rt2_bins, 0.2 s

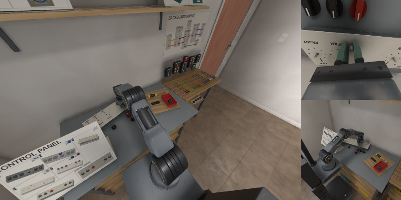R 647 0 74, 0 0 -100, -53 85 0, 18. Base. Camera 8 122 750, 59 -39 -71, -54 -84 0

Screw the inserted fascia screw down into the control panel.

0 128 128 128 127 127 220 208 128 128 128
